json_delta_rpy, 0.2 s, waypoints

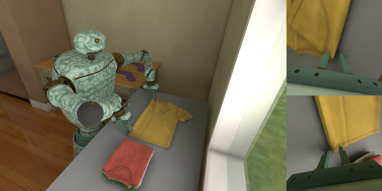R 402 -72 27, 42 3 -91, 90 8 42, 30. L 370 318 26, 12 0 -99, -99 -8 -12, 30. Base. Camera 800 -646 710, -40 75 -53, 88 47 0

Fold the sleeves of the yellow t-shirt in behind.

{"right": {"position": {"x": -7.2, "y": -0.6, "z": 3.8}, "rotation": {"roll": -0.2, "pitch": 1.5, "yaw": 0.0}}, "left": {"position": {"x": -6.8, "y": -0.7, "z": 4.1}, "rotation": {"roll": -0.4, "pitch": 3.9, "yaw": 0.0}}, "base": {"forward": -0.1, "left": 0.1, "turn_left": 0.0}}
